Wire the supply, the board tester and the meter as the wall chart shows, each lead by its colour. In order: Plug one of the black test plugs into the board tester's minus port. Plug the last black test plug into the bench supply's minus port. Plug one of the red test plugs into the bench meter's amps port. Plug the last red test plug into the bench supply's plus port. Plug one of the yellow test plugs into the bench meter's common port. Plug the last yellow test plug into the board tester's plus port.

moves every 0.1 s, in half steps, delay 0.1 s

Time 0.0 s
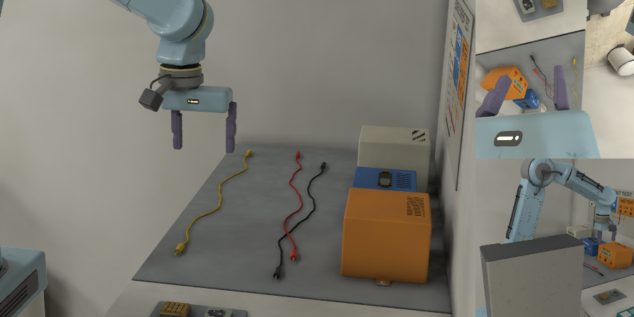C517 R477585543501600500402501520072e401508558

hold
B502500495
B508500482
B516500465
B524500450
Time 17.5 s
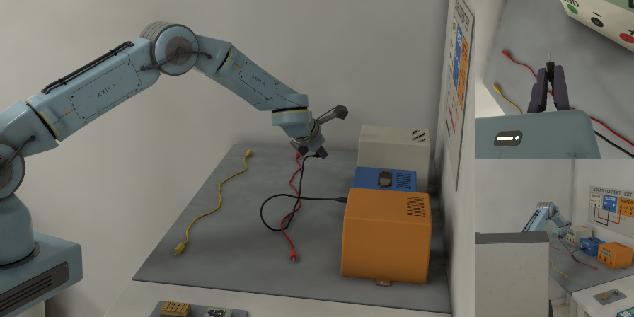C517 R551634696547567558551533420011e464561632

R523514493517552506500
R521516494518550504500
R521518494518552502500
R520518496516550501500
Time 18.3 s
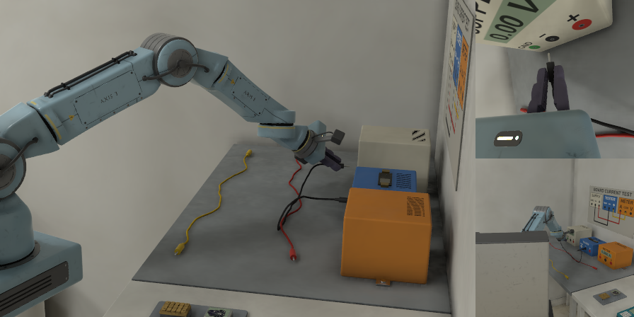C517 R560641693576559528487556418011e464569639

R504504499
hold
hold
hold
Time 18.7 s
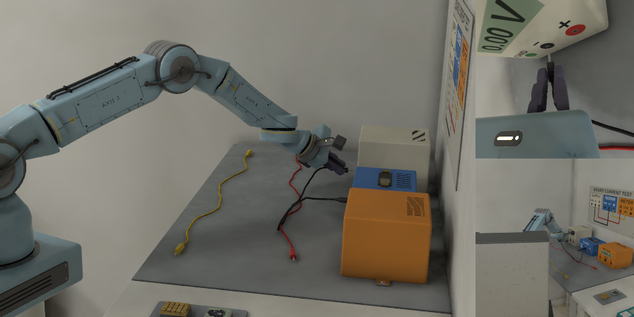C517 R562643692578558525483558420011e465571640

R502498501
R506498500
R511498497
R511500497
R511500497
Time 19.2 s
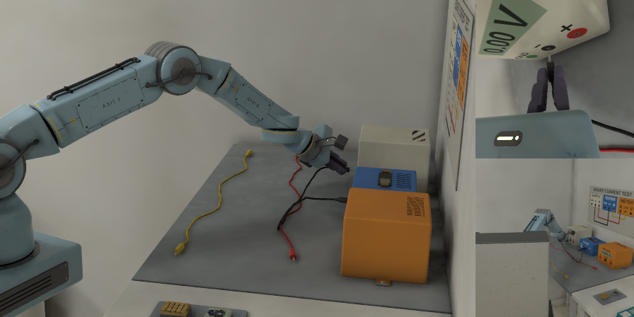C517 R564642692577558526483558420011e466572639

R511500497
R511500497
R513500498
R513500498
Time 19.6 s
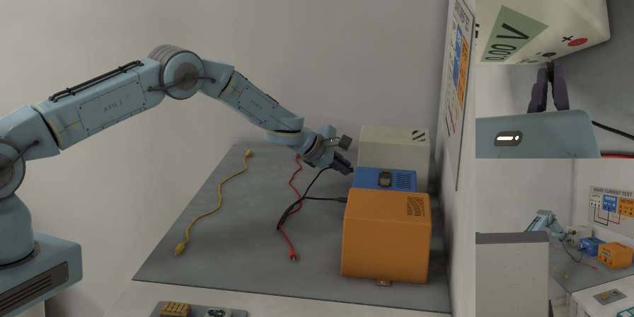C517 R566643692577558526483557420011e467574638

R513500498
R513500498
R516500497
R518500495
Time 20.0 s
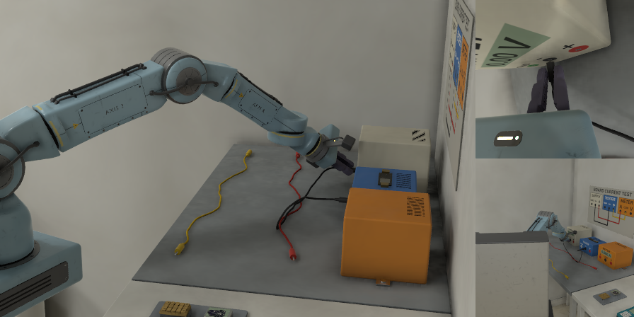C517 R567643691577558526483557420011e469576636

R519500493
hold
R511500497
R507500498
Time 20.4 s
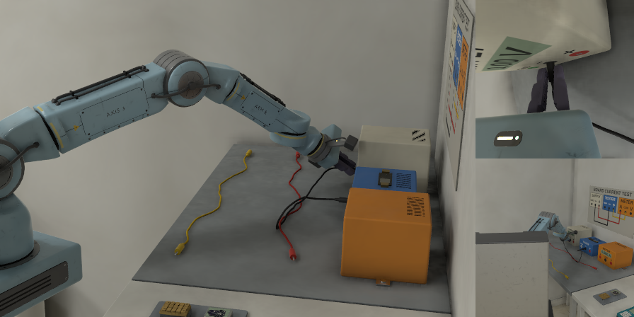C517 R568643691577559526484557420011e470576635

R502500501
R497500501
hold
hold
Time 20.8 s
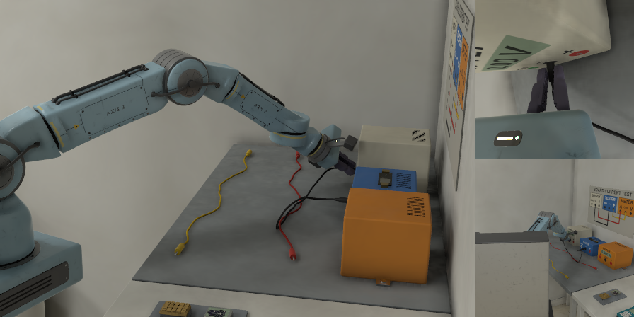C517 R568643691577558526484558420011e469576636

R497498501498500499513
hold
R497498501500500500500
hold
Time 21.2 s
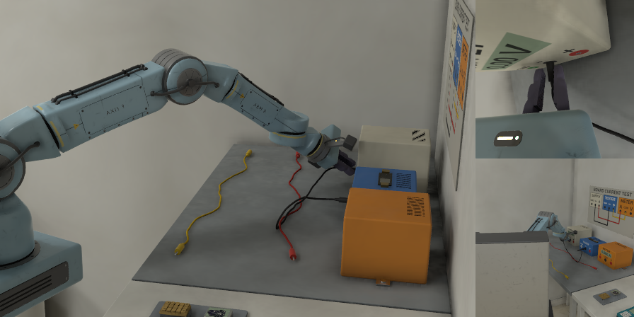C517 R568643691578558525484557419020e469576636

R497498501
R481482494498506499500
R461462479496512501500
R444452453491524503500
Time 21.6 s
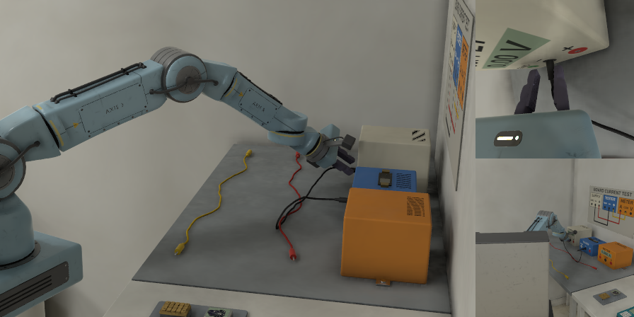C517 R566641691578558524482557419024e467573638

R438456425486536506500
R437466408483542507500
R443480396480542508500
R451492390482542511500
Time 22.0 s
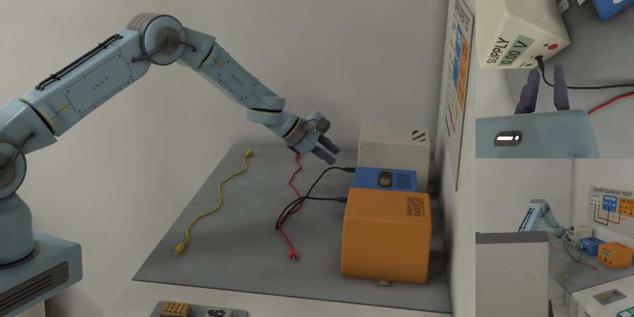C517 R554632677579561500462549421024e456556639

R456496389483544513500e490468480
R456498387485544514500e497474476
R457500385485544514500
R456498387486544517500
